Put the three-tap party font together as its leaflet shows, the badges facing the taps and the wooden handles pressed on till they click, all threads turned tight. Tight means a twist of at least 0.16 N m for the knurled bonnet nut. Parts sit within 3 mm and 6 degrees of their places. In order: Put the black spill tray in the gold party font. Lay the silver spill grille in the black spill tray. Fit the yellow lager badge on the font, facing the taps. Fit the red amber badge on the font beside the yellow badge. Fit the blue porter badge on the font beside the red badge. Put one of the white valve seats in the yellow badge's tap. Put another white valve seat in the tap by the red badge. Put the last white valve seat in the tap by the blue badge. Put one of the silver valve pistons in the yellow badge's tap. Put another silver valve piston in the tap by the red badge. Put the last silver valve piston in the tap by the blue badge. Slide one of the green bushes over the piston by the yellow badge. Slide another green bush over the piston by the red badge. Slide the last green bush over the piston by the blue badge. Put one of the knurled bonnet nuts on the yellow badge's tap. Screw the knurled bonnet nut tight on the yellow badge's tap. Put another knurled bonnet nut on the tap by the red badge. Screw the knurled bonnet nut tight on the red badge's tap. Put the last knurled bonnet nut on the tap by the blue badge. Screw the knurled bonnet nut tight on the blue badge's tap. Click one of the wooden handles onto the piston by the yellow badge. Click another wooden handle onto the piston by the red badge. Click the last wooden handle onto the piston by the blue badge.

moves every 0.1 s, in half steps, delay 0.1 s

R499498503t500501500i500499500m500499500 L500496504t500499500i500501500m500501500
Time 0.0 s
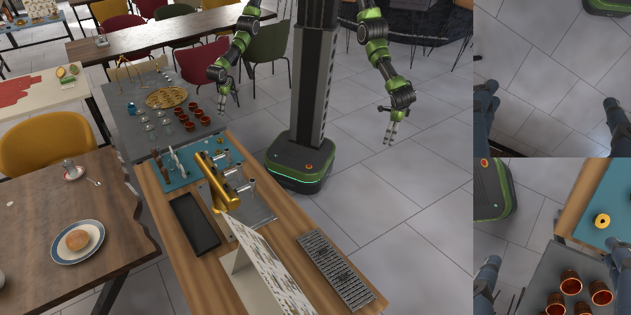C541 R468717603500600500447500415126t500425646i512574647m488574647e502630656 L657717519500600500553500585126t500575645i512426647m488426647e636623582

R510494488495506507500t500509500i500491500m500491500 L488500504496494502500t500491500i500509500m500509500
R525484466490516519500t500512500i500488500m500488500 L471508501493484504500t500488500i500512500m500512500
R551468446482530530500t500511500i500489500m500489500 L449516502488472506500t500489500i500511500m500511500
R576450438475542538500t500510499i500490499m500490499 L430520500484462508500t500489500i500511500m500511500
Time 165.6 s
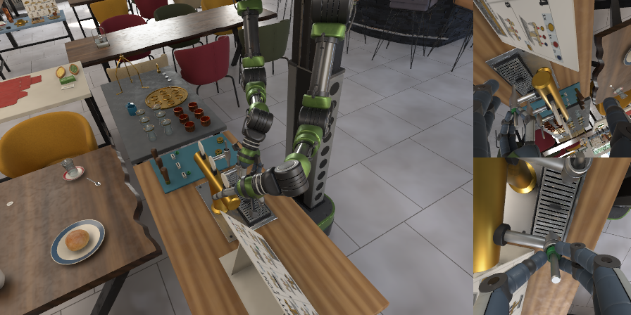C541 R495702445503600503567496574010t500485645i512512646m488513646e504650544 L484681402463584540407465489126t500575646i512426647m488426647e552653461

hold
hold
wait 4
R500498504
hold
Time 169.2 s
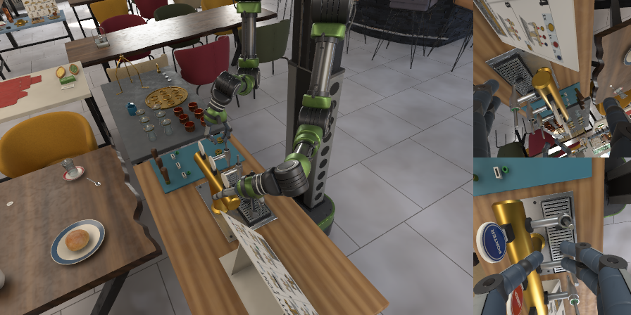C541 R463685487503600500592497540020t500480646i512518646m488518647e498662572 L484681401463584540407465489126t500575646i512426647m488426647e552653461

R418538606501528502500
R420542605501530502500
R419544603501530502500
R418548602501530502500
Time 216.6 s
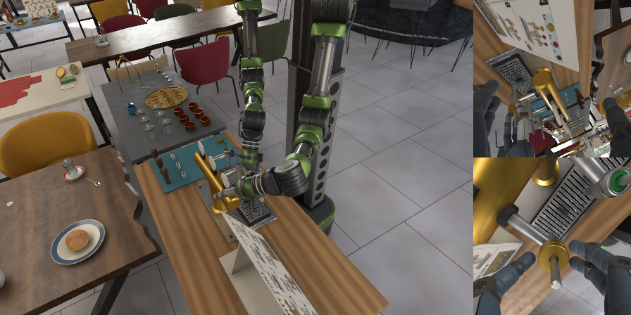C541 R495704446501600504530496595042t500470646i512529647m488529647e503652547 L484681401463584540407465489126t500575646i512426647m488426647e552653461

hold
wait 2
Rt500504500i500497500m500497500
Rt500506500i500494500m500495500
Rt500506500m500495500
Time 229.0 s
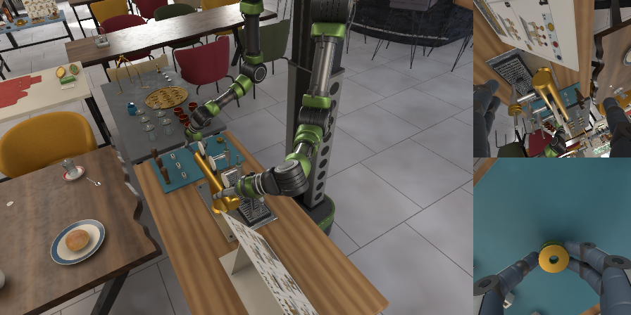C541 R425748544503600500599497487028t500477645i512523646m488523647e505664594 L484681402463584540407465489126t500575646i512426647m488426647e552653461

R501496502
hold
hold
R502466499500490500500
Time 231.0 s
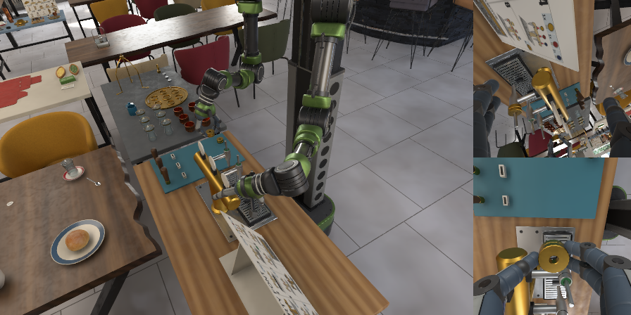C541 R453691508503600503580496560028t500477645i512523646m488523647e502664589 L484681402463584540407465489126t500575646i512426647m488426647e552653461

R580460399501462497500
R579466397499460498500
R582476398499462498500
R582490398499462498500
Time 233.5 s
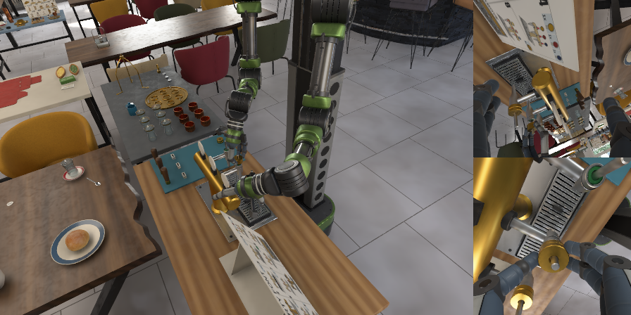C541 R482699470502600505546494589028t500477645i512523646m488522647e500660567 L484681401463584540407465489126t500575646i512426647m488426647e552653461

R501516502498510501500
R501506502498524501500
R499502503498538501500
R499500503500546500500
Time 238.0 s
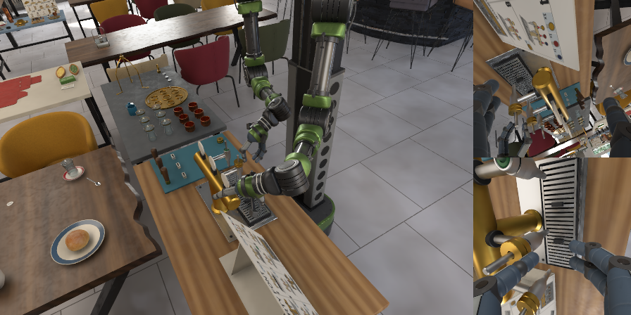C541 R495705475468592480578538550036t500475644i512529647m488529647e507663579 L484681401463584540407465489126t500575646i512426647m488426647e552653461

R455500478499480498500
R446500497500480500500t500493501
R445498515500480500500
R445500533500480500500t500495501
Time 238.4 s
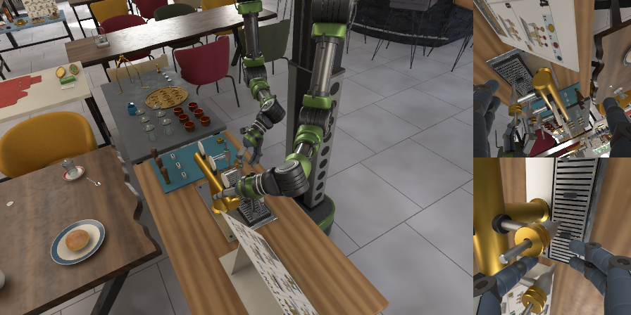C541 R490705469471593476571537559039t500472645i512529647m488529647e506663578 L484681401463584540407465489126t500575646i512426647m488426647e552653461

R460498548497480499500
R476498558498480501500
R498498557498480501500
R518500552500480500500t500503500
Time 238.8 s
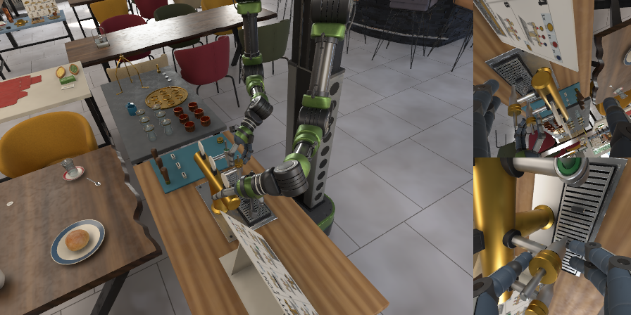C541 R482705475474593473564537567045t500466646i512529647m488529647e504664589 L484681402463584540407465489126t500575646i512426647m488426647e552653461

R534500539500480500500
R544500524500480500500t500506499
R551500503500482500500t500507499
R552500479499484498500
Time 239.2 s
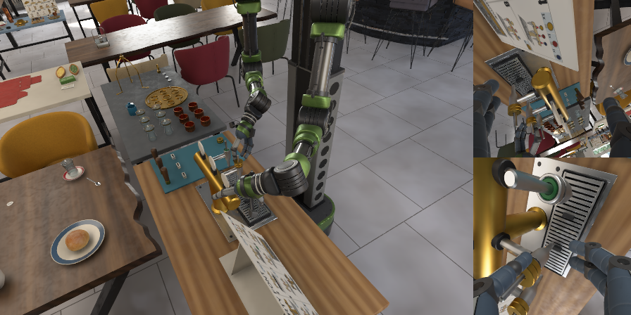C541 R485706483476593471557538573045t500467646i512529647m488529647e503664598 L484681402463584540407465489126t500575646i512426647m488426647e552653461

R540500456500488500500t500502500
R521500446t500499500
R498500445t500496501
R477500451t500493501
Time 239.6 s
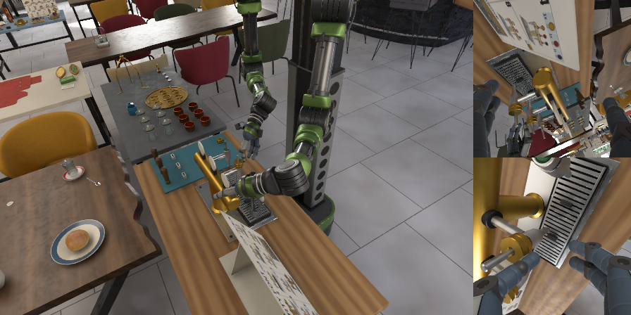C541 R492706479479593469551538577036t500476645i512529647m488529647e504664595 L484681402463584540407465489126t500575646i512426647m488426647e552653461

R456500469t500491502
R446498488t500491502
R441498513t500492501
R450498533
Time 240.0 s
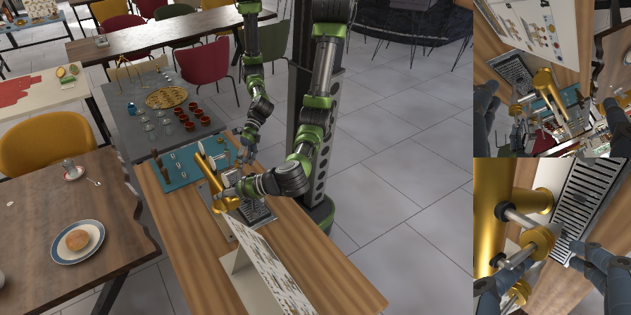C541 R489706471479593468550538578041t500471646i512529647m488529647e504664589 L484681401463584540407465489126t500575646i512426647m488426647e552653461

R469500548
R489498553t500502500
R513500552t500503499
R532500544t500505499
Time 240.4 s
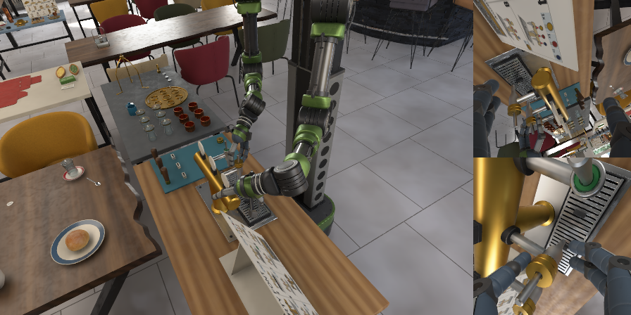C541 R481706477479593469551538577047t500464646i512529647m488529647e504664595 L484681402463584540407465489126t500575646i512426647m488426647e552653461

R546500528t500507499
R558500508t500508499
R559500483t500506499
R553500463t500503500
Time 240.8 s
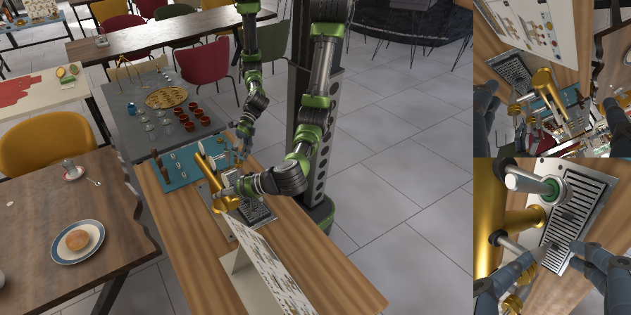C541 R485706483478592469552538576042t500470645i512529647m488529647e503664600 L483681402464584540407465489126t500575646i512426647m488426647e552653461

R532500465t500500501
Rt500498501
Rt500496501
R499498503
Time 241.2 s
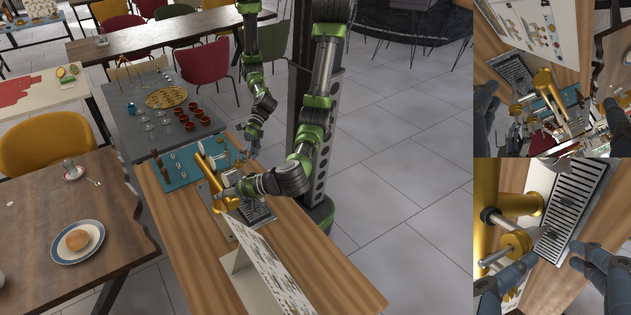C541 R493706478479593469551538577037t500474645i512529647m488529647e504664595 L485681401463584540407465489126t500575646i512426647m488426647e552653461

R500498504t500495501
Rt500494501
R498498492
R493498474t500494501
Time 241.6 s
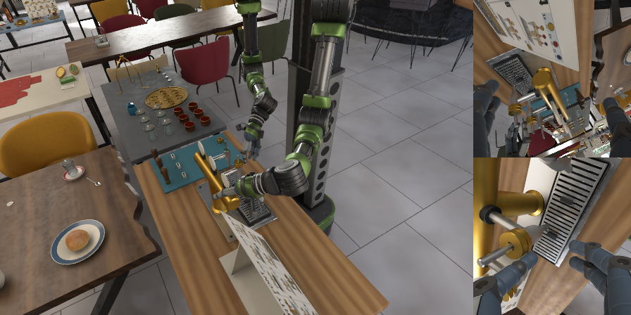C541 R493706478479593469551538578038t500473645i512529647m488529647e504664595 L484681402463584540407465489126t500575646i512426647m488426647e552653461

R482498462t500493501
R468498460
R454500472t500492501
R445500490t500493500
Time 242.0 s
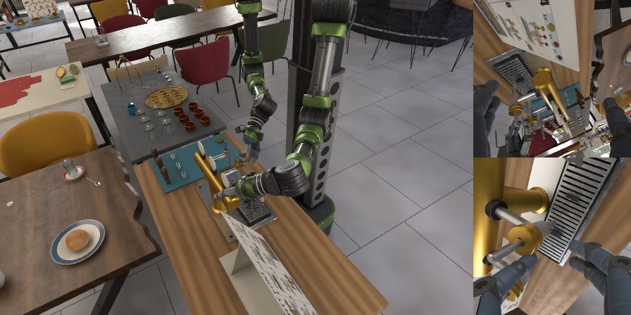C541 R492706474479593469550538578039t500472645i512529647m488529647e504664590 L484681402463584540407465489126t500575646i512426647m488426647e552653461

R446500513
R455498530t500500499
R471498544t500504500
R490498550t500505500
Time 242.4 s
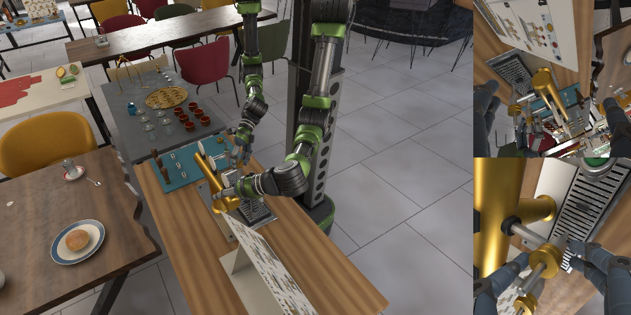C541 R482706473479593469551537578047t500465646i512529647m488529647e504664591 L484681402463584540407465489126t500575646i512426647m488426647e552653461

R511500551t500505500
R529500546t500506500
R544500533t500507499
R555500514t500508499
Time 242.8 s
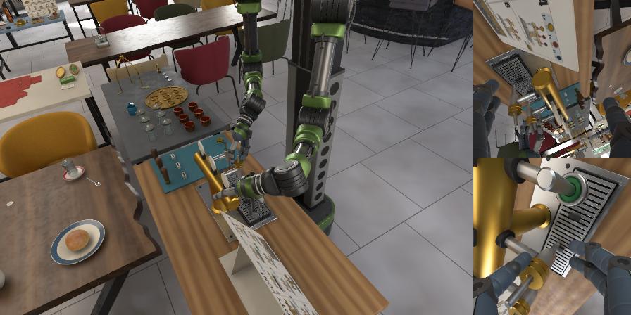C541 R482706481479593469551538577046t500465646i512529647m488529647e504664598 L484681401463584540407465489126t500575646i512426647m488426647e552653461

R558500490t500507499
R553500468
R535500455t500499500
R514500450
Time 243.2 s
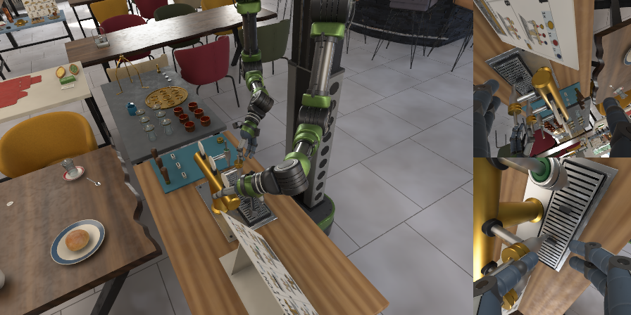C541 R490706481479592468551538577036t500475645i512529647m488529647e503664598 L484681402463584540407465489126t500575646i512426647m488426647e552653461

R491498453t500495501
R471498458t500493502
R455498474t500492502
R445500490t500491502
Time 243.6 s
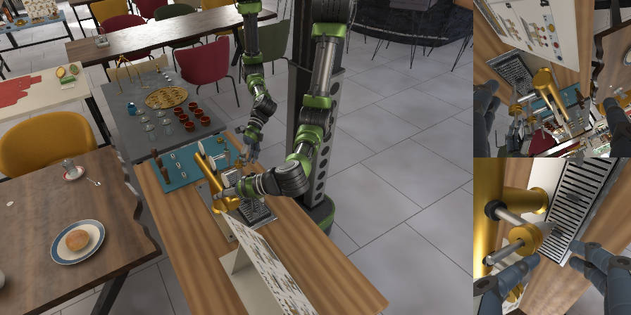C541 R491706473479593469551538578035t500476644i512529647m488529647e504664590 L484681401463584540407465489126t500575646i512426647m488426647e552653461

R444500514t500493501
R452500534t500497500
R470498547
R489498553t500501499
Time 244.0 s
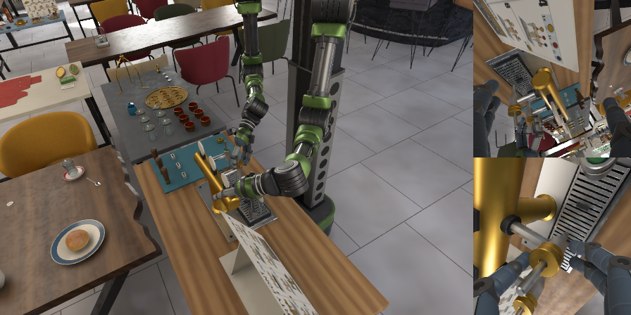C541 R482707472479593469551537578045t500466646i512529647m488529647e504664590 L484681401463584540407465489126t500575646i512426647m488426647e552653461

R511500551t500502499
R529500543t500504499
R533500537t500506499
R527498533t500511499
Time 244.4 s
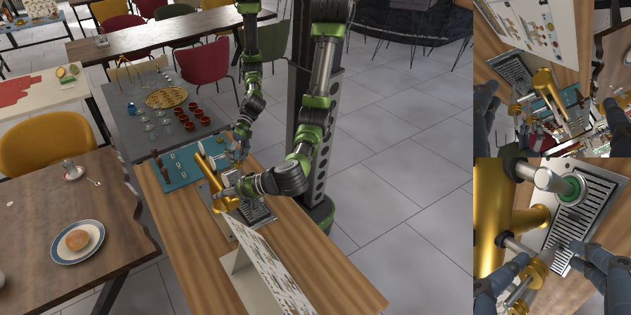C541 R482707480479593469551538577051t500461646i512529647m488529647e504664598 L484681402463584540407465489126t500575646i512426647m488426647e552653461

R509496522500496500500t500511499
R482498505502492499500
R463498485507488492500t500501500
R457496470514486484500t500498500
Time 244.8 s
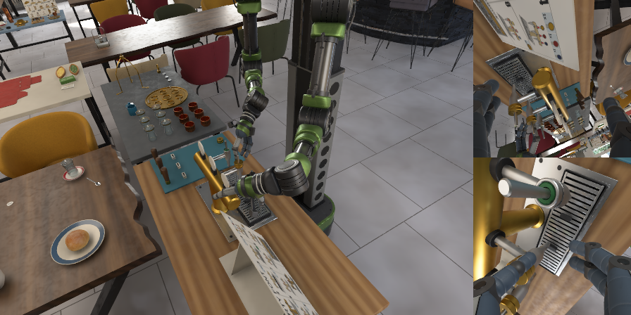C541 R484706484479593469550537578040t500472645i512529647m488529647e504664602 L484681402463584540407465489126t500575646i512426647m488426647e552653461

R466492461519486476500
R477488456522484473500
R492486455524484472500
R505488457524484472500
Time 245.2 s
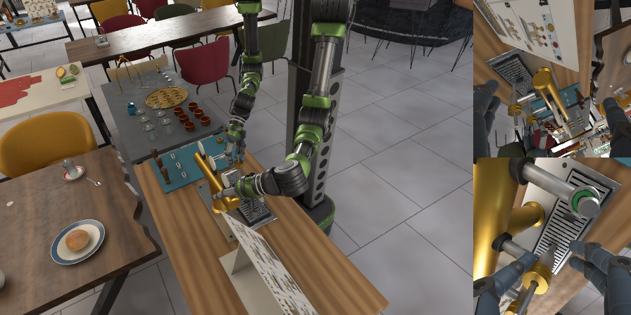C541 R478706478493597477547524585042t500470645i512529647m488529647e504664591 L484681401463584540407465489126t500575646i512426647m488426647e552653461

R515488460525484474500
R522488468525484475500
R522490477521486480500
hold
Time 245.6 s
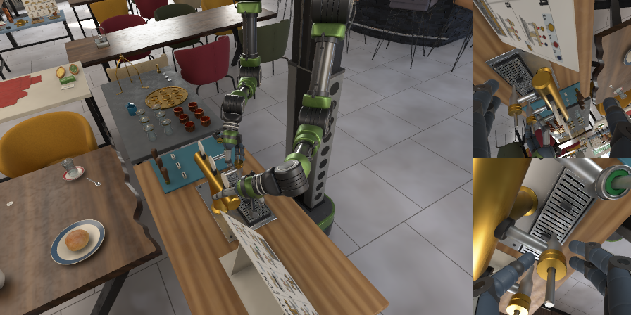C541 R480705472510599492541504591042t500470645i512529647m488529647e500663576 L484681401463584540407465489126t500575646i512426647m488426647e552653461

hold
hold
hold
hold
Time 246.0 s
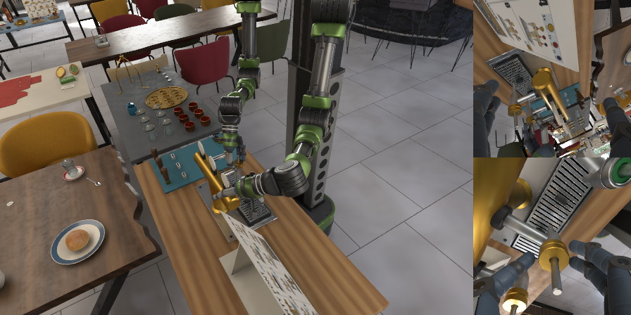C541 R482704470515599498538496593042t500470645i512529647m488529647e499662571 L484681401463584540407465489126t500575646i512426647m488426647e552653461

Rt500504500i500496500m500495500
Ri500495500
Rt500504500i500495500m500495500
Rt500504500i500495500m500495500
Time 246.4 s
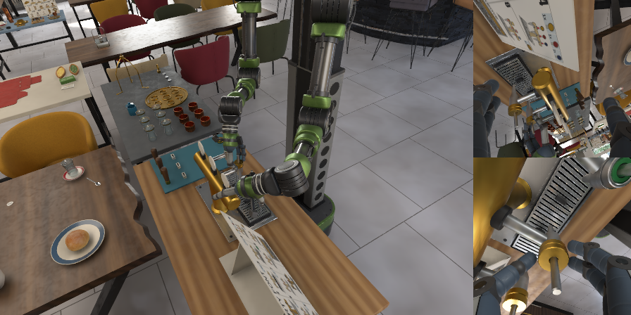C541 R482704470515599497538497593038t500472645i512528647m488527647e499662571 L484681402463584540407465489126t500575646i512426647m488426647e552653461

Rt500504500i500498500m500499500
Rt500499500m500499499
Rt500507498i500493498m500493498
Rt500515495i500487496m500486496
R501498502500502500500t500521492i500483494m500482494
R501498502500514500500
R499496503500528500500i500483494m500482494
